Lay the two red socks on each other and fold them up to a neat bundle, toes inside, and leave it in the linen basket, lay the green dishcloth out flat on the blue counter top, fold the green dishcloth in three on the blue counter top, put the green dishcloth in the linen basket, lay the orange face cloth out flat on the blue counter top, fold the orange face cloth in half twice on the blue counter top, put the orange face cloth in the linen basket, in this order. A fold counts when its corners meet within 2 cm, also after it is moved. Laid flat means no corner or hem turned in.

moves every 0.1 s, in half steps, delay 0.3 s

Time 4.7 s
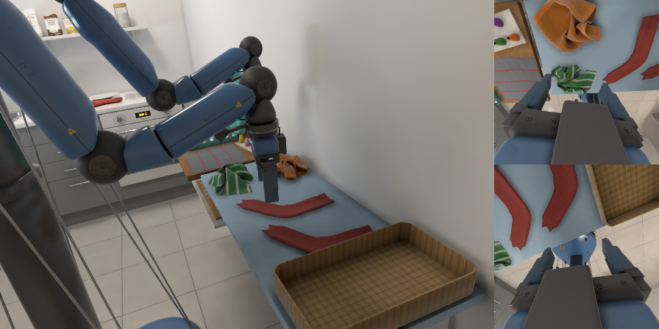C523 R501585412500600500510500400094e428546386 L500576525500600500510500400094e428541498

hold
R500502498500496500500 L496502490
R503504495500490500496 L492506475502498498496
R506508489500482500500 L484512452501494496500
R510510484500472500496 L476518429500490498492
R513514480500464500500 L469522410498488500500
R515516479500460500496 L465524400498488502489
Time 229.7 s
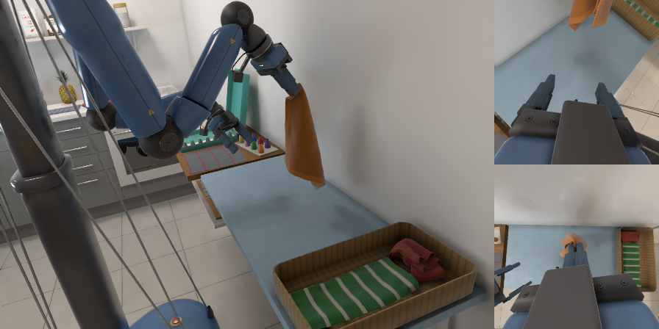C523 R526543464555581520549488414004e445550419 L486593506558571459442500418080e377553502

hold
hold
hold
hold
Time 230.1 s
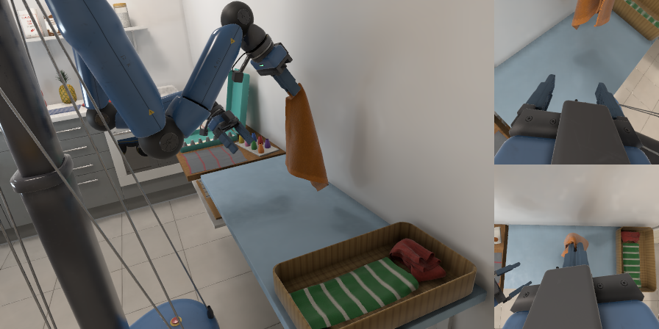C523 R526543464555581520549488414004e445550419 L486593506558571459442500418080e377553502

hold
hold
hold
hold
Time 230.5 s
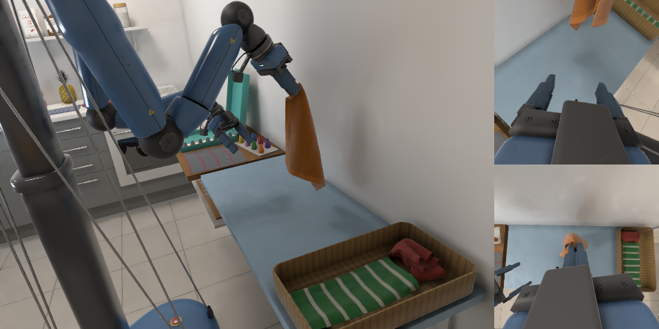C523 R526543464555581520549488414004e445550419 L486593506558571459442500418080e377553502

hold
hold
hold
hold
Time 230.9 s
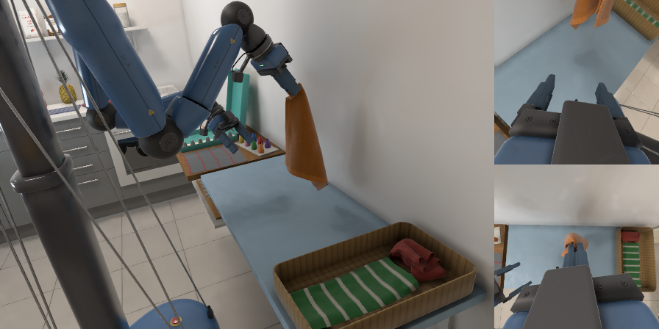C523 R526543464555581520549488414004e445550419 L486593506558571459442500418080e377553502

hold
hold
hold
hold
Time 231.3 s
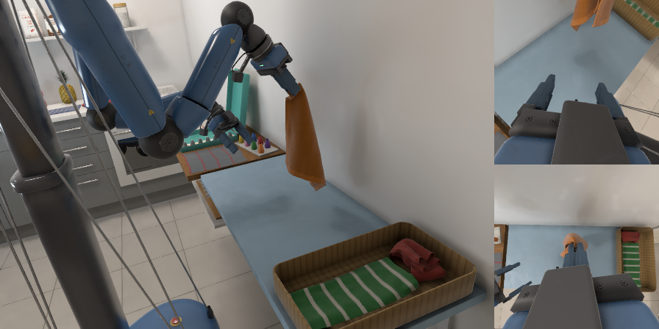C523 R526543464555581520549488414004e445550419 L486593506558571459442500418080e377553502

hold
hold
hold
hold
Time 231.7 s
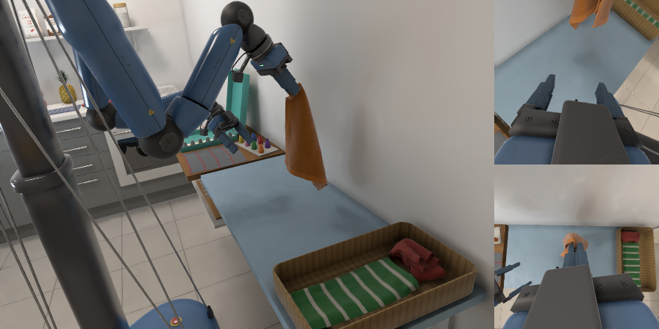C523 R526543464555581520549488414004e445550419 L486593506558571459442500418080e377553502

R500506500498500502500 L499502494500498500500
R500516498499500504500 L500506486500494500500
R498528498497500509500 L500510474500492500500
R496538499496500511500 L500514465500490500500
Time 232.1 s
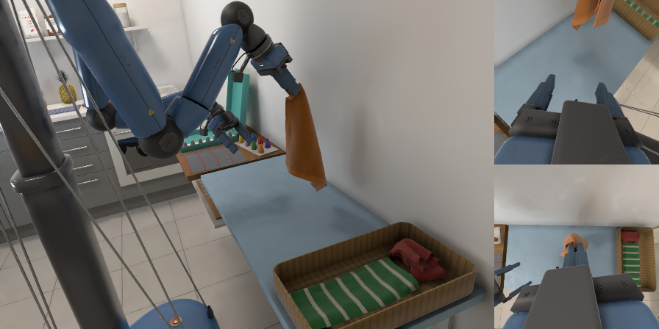C523 R526544464555581520549488414004e446550419 L486593505558571459443500418080e376553502

R498542498496500513500 L500516462500488500500
R498542500498498512500 L500514464500490500500
R498532500497498509500 L499512472500492500500
R498522500499500506500 L501508482500494498500
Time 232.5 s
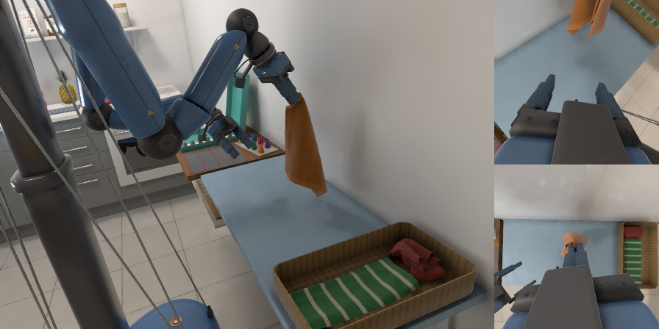C523 R525551464548586517550489414004e445550419 L486596498561571464449500414080e372552503

L501502492
L500500498500500500500
hold
hold
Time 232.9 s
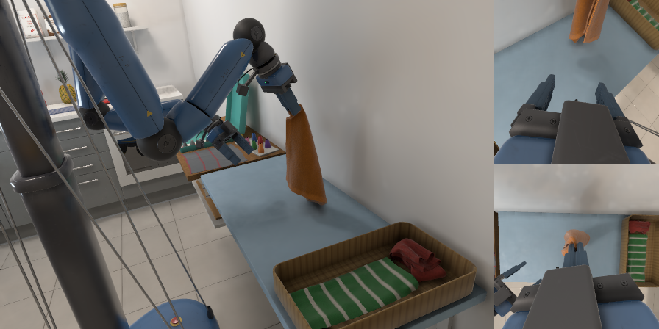C523 R525557464544588517551491414004e445551418 L486598494563571467453500412080e370552504

R500500498 L500498500
hold
R500500500500500500500
hold
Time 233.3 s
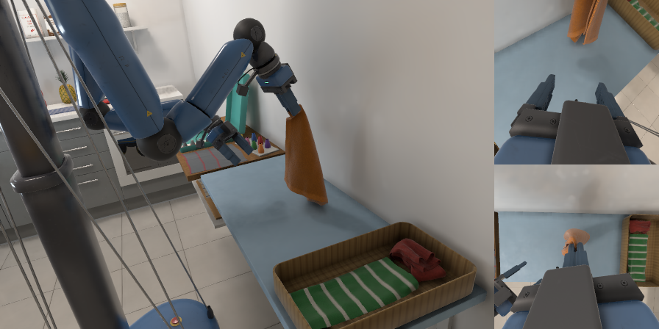C523 R525557464544588517551491414004e445551418 L486598494562571467453500412080e370552504

hold
hold
hold
hold
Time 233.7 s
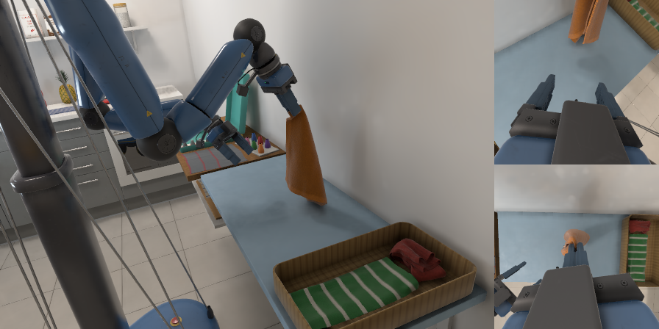C523 R525557464544588516551491414004e445551418 L486598494562571467453500412080e370552504

hold
hold
hold
hold
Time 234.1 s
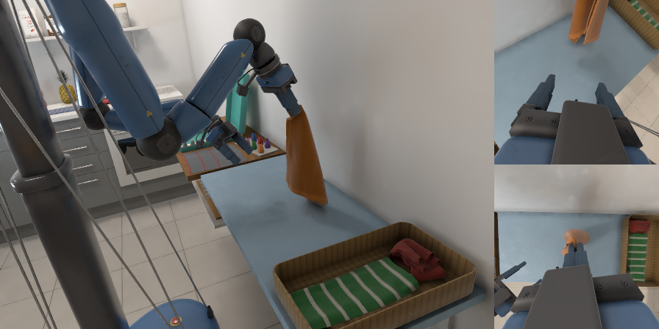C523 R525557464544588516551491414004e445551418 L486598494562571467453500412080e370552504

hold
hold
hold
hold
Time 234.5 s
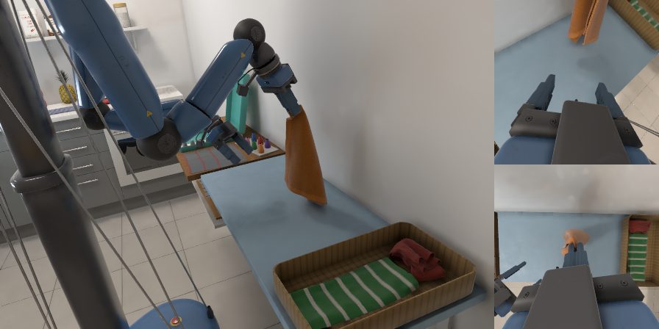C523 R525557464544588516551491414004e445551418 L486598494562571467453500412080e370552504

hold
hold
hold
hold
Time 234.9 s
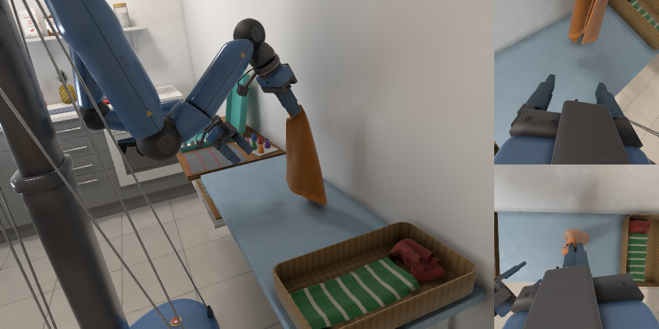C523 R525557464544588516551491414004e445551418 L486598494562571467453500412080e370552504

hold
hold
L512504500497510496493
L529510501495522493480
L545514505490534487500
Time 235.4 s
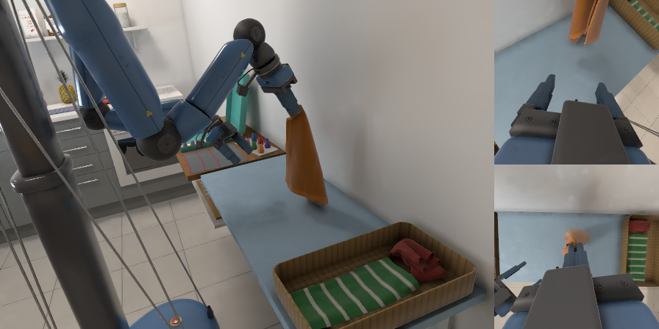C523 R525557464544588516551491414004e445551418 L486598494562571467453500412080e370552504

L556516505487542484470
L557516503485544484500
L554516497486542486495
L548512484486536488500
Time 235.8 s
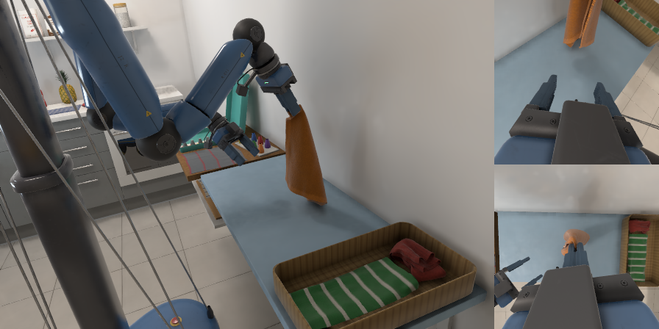C523 R525557464544588516551491414004e445551418 L493600494559564451437499423059e384554506

L540512469486530490500
R498498498 L534512462487528492500
L533512464487526492497
L528510471489520494500
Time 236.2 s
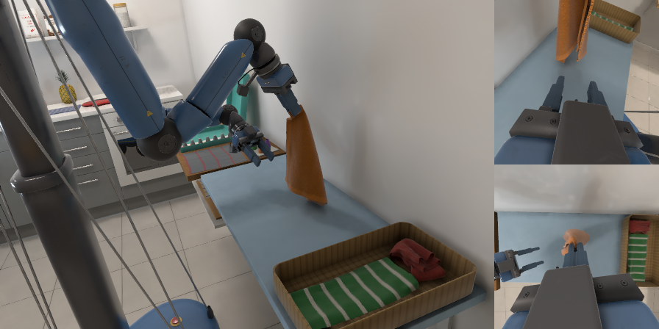C523 R525557464544588516551491414004e445551418 L505604492547551428417499445047e406552512

L519508479493514497500
L508504489498508498500
hold
L498500500
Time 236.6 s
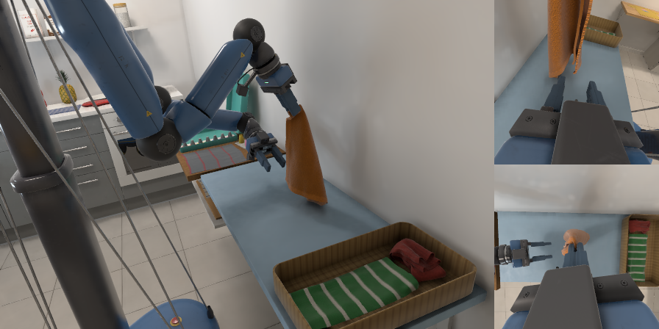C523 R525557464544588516551491414004e445551418 L512606485536541416408500460044e423546516

hold
hold
hold
hold
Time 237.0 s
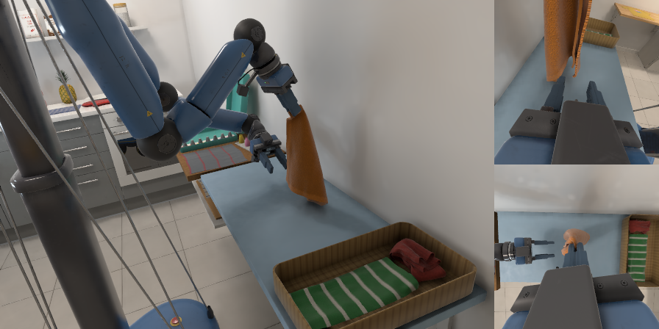C523 R525557464544588516551491414004e445551418 L513606484534541415407500463044e424546516

hold
hold
hold
hold
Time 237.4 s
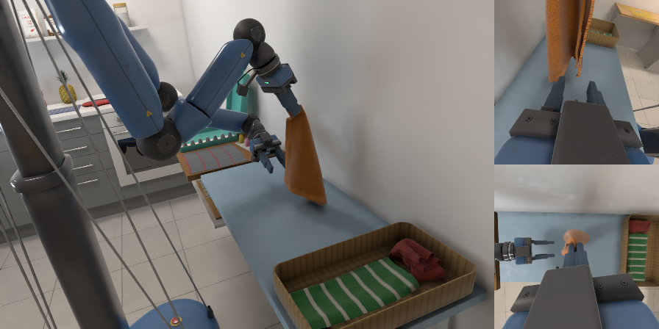C523 R525557464544588516551491414004e445551418 L513606484534541415407500462044e424546516

hold
hold
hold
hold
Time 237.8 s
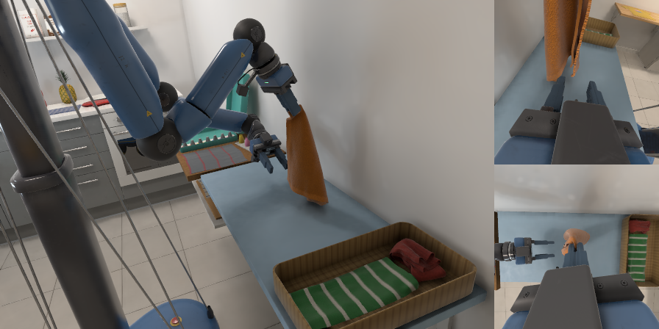C523 R525557464544588516551491414004e445551418 L513606484534541415407500462044e424546516

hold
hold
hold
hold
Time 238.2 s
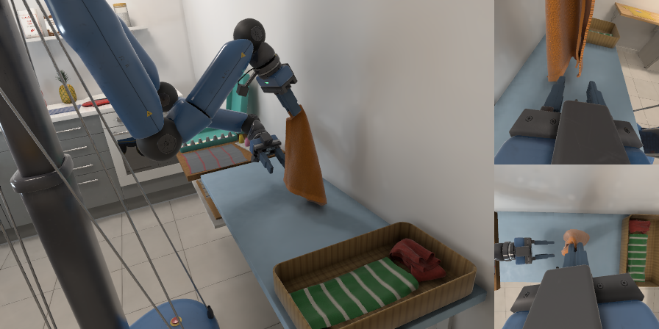C523 R525557464544588516551491414004e445551418 L513606484534541415407500462044e424546516

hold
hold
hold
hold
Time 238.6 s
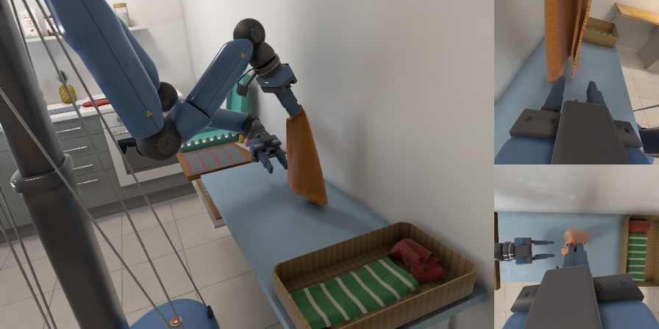C523 R525557464544588516551491414004e445551418 L513606484534541415407500462044e424546516

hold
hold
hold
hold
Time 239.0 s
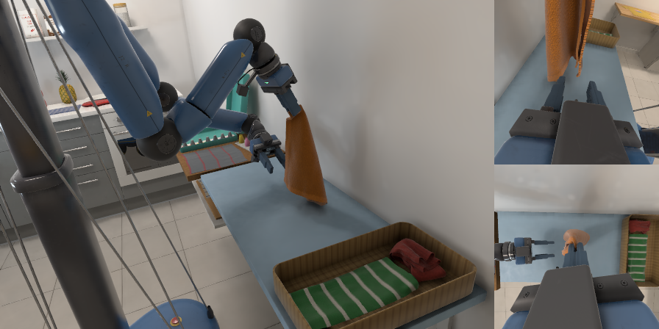C523 R525557464544588516551491414004e445551418 L513606484534541415407500462044e424546516

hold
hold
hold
L503504493498498500500
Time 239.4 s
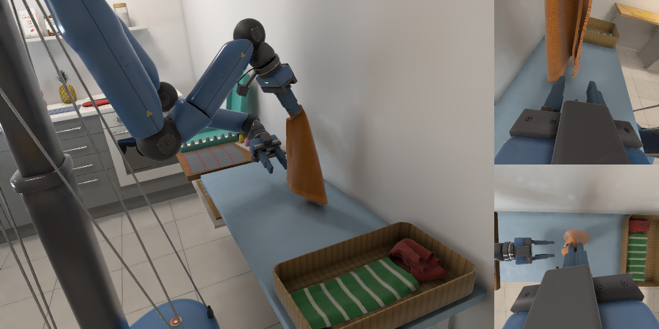C523 R525557464544588516551491414004e445551418 L513606484534541415407500462044e424546516

L506508485498496500497
L508512474500496500500
L511514466500494500500
L514516463500494500500
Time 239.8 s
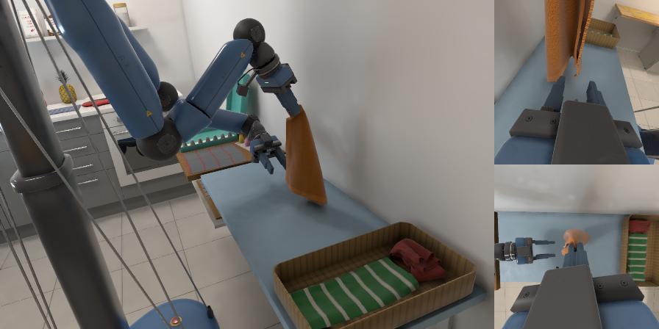C523 R525557464544588516551491414004e445551418 L513607483535540415408499461044e424546515

L515516467500496500496
L515514469
L513514469
L511510478
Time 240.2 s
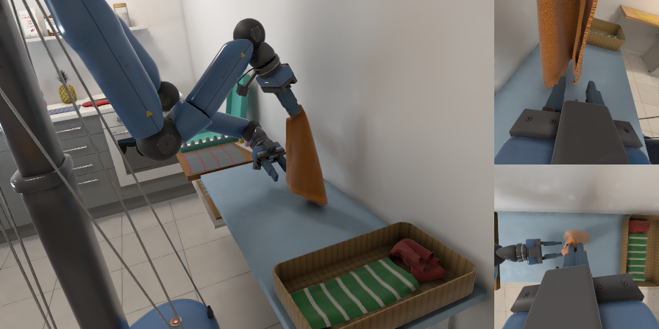C523 R525557464544588516551491414004e445551418 L516611475538540417409499458037e427545513

L506506485
L503502493
hold
hold
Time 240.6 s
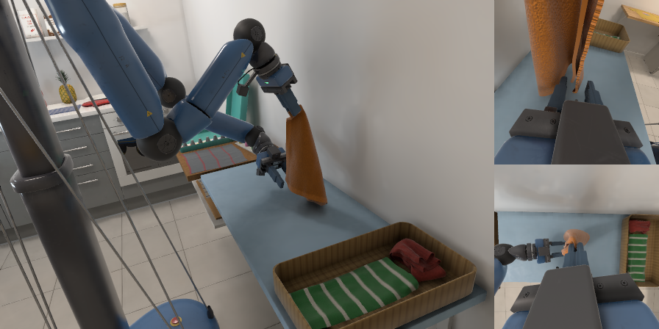C523 R525557464544588516551491414004e445551418 L519613470538540417409499458037e432542512

L498500500500500500463
hold
hold
hold
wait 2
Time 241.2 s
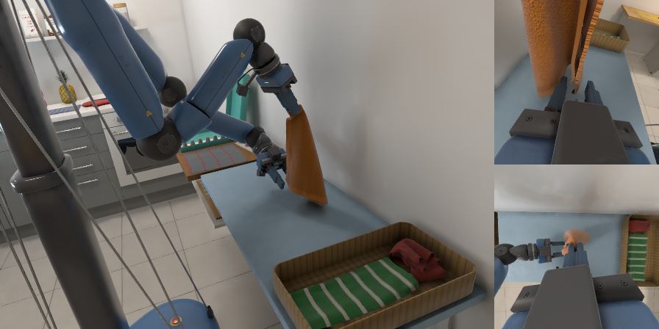C523 R525557464544588516551491414004e445551418 L519613470538540417409499458037e433542512

hold
hold
hold
hold
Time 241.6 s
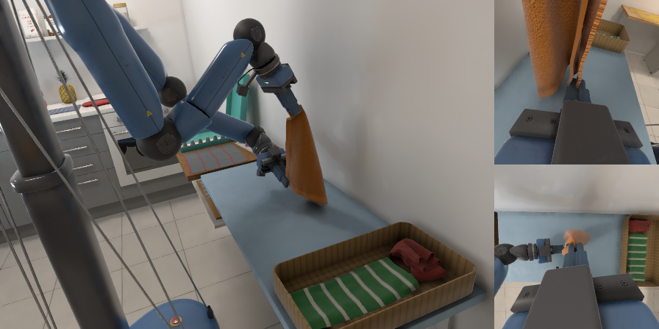C523 R525557464544588516551491414004e445551418 L519613470538540417409499458003e433542512

hold
hold
hold
hold
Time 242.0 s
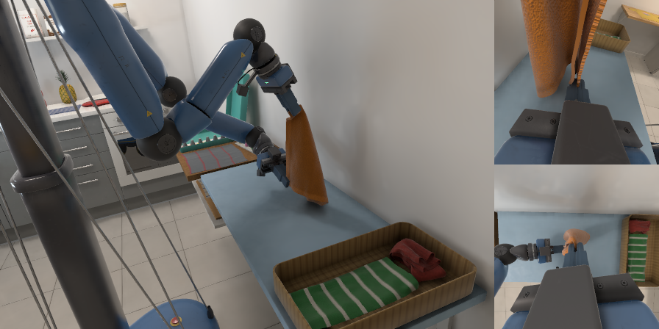C523 R525557464544588516551491414004e445551418 L519613470538540417409499458003e433542512

hold
L498492511506498501500
R500500498502502500500 L494484523512496502500
R501500496502504500500 L490476538519494503500
R505498493502504500500 L490466548525490504500
R511500494504504499500 L493458558533488505500
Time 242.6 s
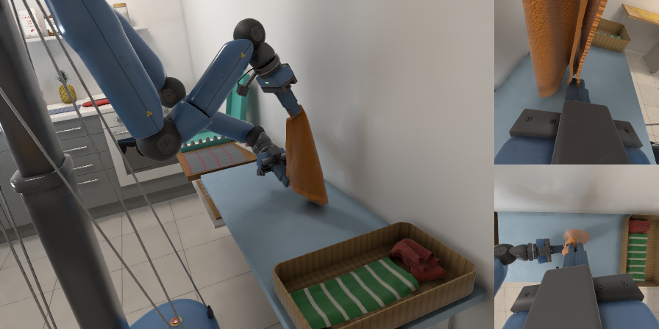C523 R525557464544588517551491414004e444551418 L519612472539543419410500457003e427545511

R517500495506506499500 L499450565539488506500
R524500498506508499500 L505442570543488505500
R530502499504506499500 L513438569545490503500
R533502501504506499500 L519436564545490501500
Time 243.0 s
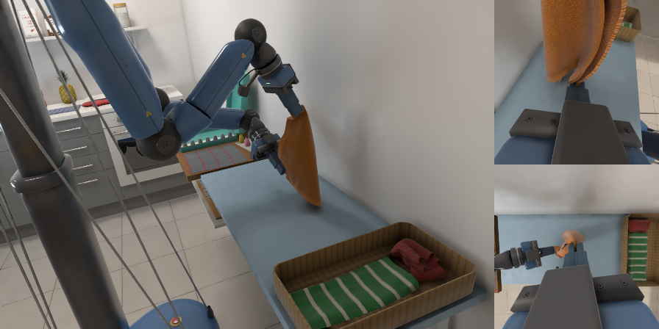C523 R527557463545588517548492412004e445551418 L516605483543561433413507451003e414550510

R535500500506508499500 L520432562545492501500
R533500501506508499500 L522428557546494498500
R533500501506506499500 L523426551546496498500
R533500501504506497500 L524424547546496498500
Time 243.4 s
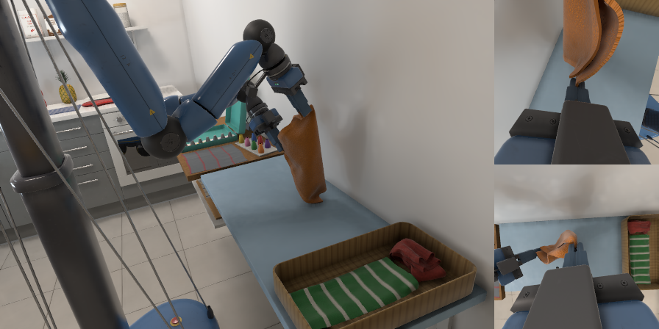C523 R534557463546587517543495410004e449549419 L519591498545580461417522449003e414550510

R533500501504506497500 L525420542544498497500
R530500499504506499500 L524422537542500497500
R528502499504506499500 L523426531540500497500
R522500500504504497500 L518438523532500497500
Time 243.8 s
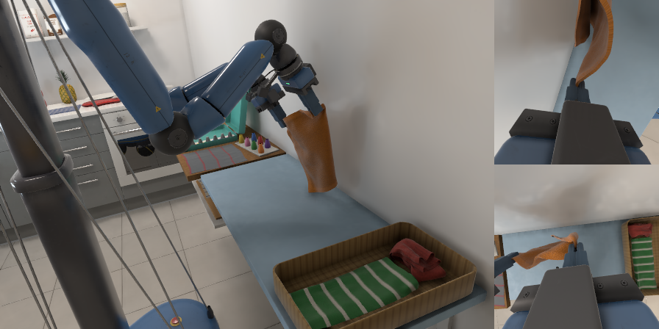C523 R541558463548586518538498408004e453548420 L524575510547588492419540456003e421547509

R514500500504504499500 L512458514522502496500
R506498501 L507476507512502498500
hold
hold
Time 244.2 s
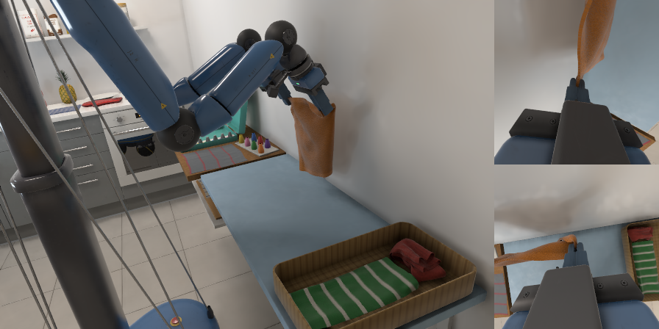C523 R547558463549585518535500406004e456547421 L528560516549586515420551469003e428545506

hold
hold
hold
hold
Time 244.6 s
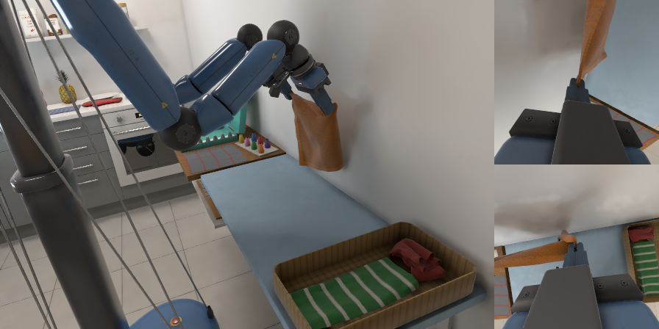C523 R548558463549585519534501406004e456547421 L529558517549585518420552471003e428544506

hold
hold
R500500500505496503500
R500500498511492508500
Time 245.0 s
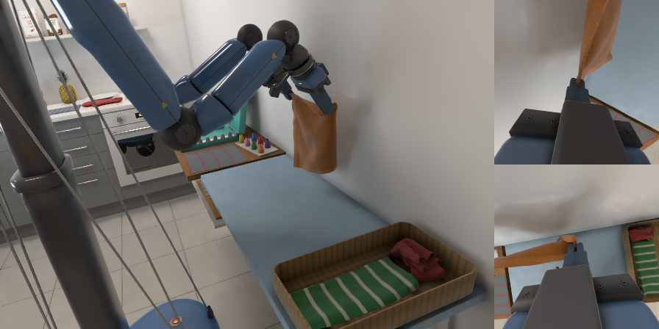C523 R548558463549585519535501406004e456547421 L529558516549585518420552471003e428544506

R500500498523486515500
R500500498532480521500
R500498498538476524500
R500498498541476528500
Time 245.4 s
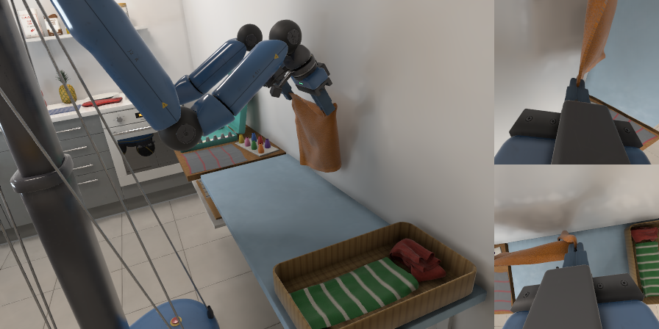C523 R548558463545586526539508408004e458546419 L529558517549585518420552471003e428544506

R498498498540478532500
R498498498538478534500
R498498498536480537500
R500498498535484541500
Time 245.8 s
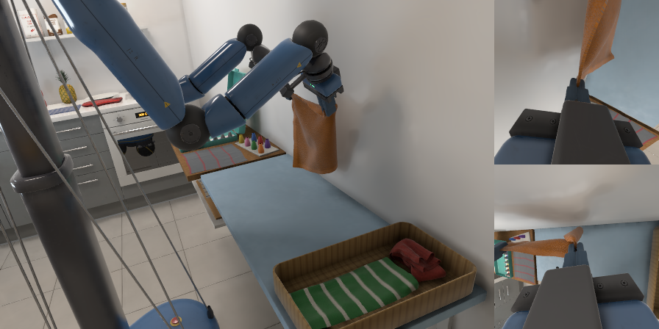C523 R548558463521580556548541423004e466544413 L529558516549585518420552471003e428544506

R500498498533488539500
R498498498528492536500
R498500498521494527500
R498498498515496516500
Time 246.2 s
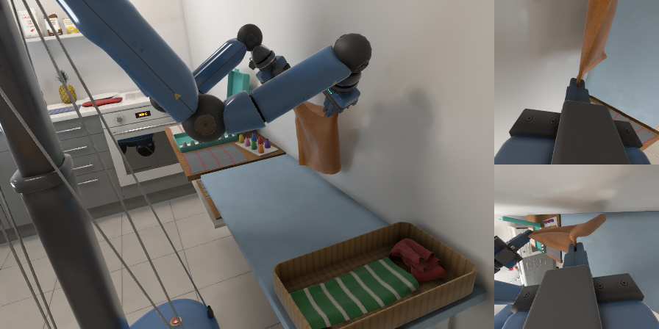C523 R548558462490564576541573444004e477537410 L529558517549585518420552471003e428544506

R498498500507498507500
hold
hold
hold
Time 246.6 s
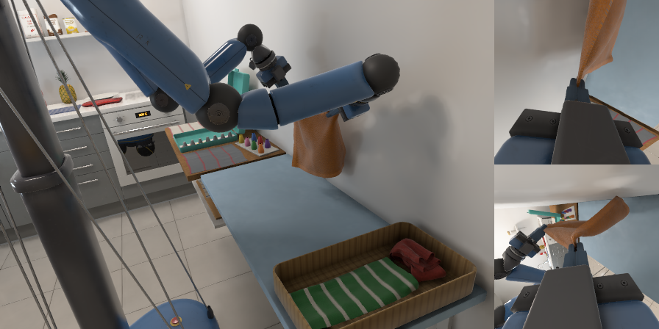C523 R547558462477549584529586457004e481534408 L529558516549585518420552471003e428544506

hold
hold
hold
hold
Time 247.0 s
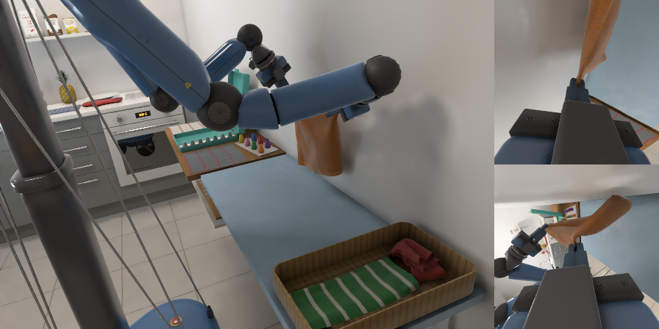C523 R547558462477550584529586457004e481534408 L529558516549585518420552471003e428544506

hold
R494498499501508504500 L494498499
R489500498499520506500 L489498498
R485500494497534509500 L483500493
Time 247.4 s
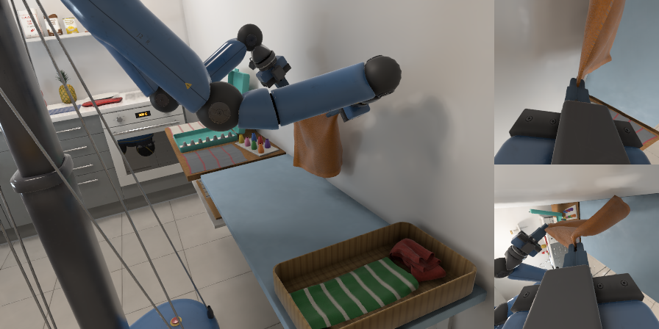C523 R547558462477550584529586457004e481534408 L529558516549585518420552471003e428544506

R481498493496548513500 L476500492
R475498494497554517500 L474498490
R473498494499556518500 L472498490
R475498494501556516500 L474500492
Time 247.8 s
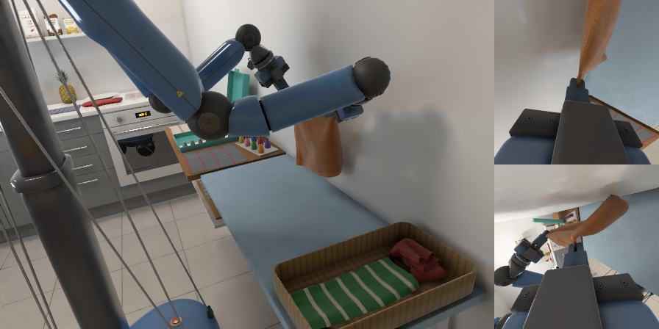C523 R545558461491551586515586451004e469542407 L526558516549585518420552471003e426546506

R479500493502552514500 L478500491
R485500494502540512500 L483500495
R489500498501524508500 L489500498
R496500499501512504500 L496500499
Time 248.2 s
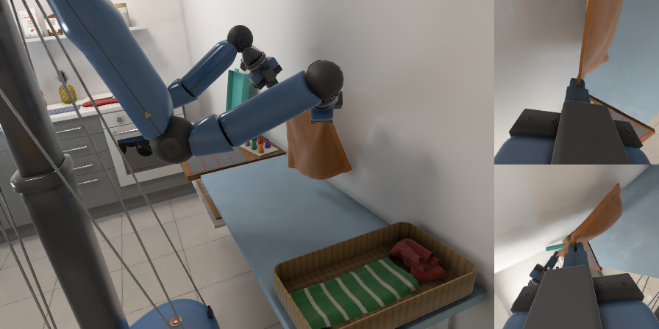C523 R539558460521552583483585451004e449551407 L521558513550585518420553471003e421547505

hold
hold
hold
hold
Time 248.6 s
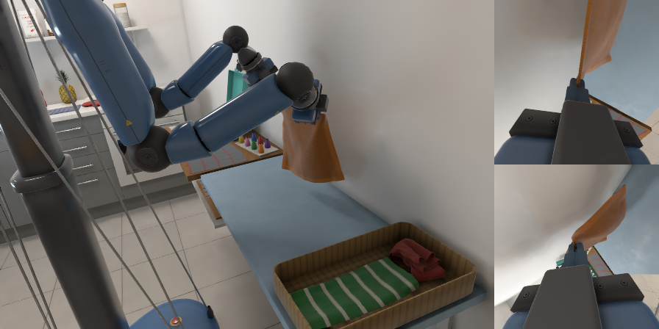C523 R537558459532553579471585455004e443552407 L518558513549585518420553471003e420548505

hold
hold
hold
R502500502505500507500 L502500500
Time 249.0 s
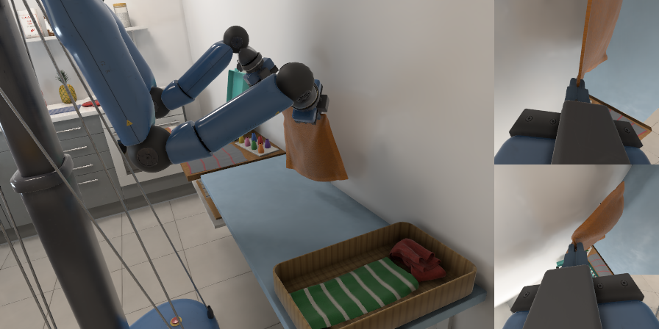C523 R538558459531553579471585455004e443552407 L519558513549585518420552471003e420548505

R506500501508498513500 L506500501
R512502502514498522500 L511502504
R515504506521496531500 L515504506500500502500
R517504505524496537500 L517504507
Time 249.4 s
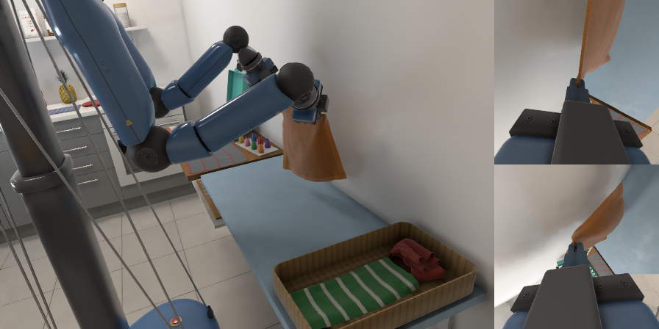C523 R538558459529552580468585457004e445551407 L519558513549585518420552471003e421548505

R519504505523498539500 L519504507498500502500
R517504505523498539500 L517504505
R515504506520498535500 L515504506500502502500
R511502502514500526500 L511502504
